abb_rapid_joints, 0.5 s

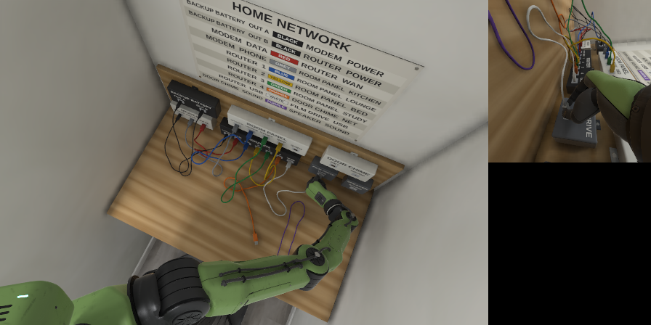R joints -26 55 36 54 -3, 256 -670 868, 57 -52 -64, 73 67 11, 2, tips 16 35 124, 15 60 125, 7 45 63, -10 43 56. Torso joints 829. Base. Camera 60 -302 2063, 29 -11 -95, -37 -93 -1
MoveAbsJ [-26.1,54.7,35.7,53.9,-3.3], vmax, fine, tool0;
g_MoveTo 2.3;
Set_thumb [16.2,34.9,123.7];
Set_index [15.4,59.6,125.3];
Set_middle [7.0,44.7,62.9];
Set_ring [-9.9,43.2,56.0];
Set_torso [828.9];
Set_base [0.0,0.0,0.0];

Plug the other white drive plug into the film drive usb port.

MoveAbsJ [-25.3,54.7,35.3,53.3,-4.1], vmax, fine, tool0;
g_MoveTo 0.0;
Set_thumb [19.1,63.9,110.2];
Set_index [22.0,30.0,110.8];
Set_middle [6.9,45.2,62.4];
Set_ring [-9.9,43.1,56.1];
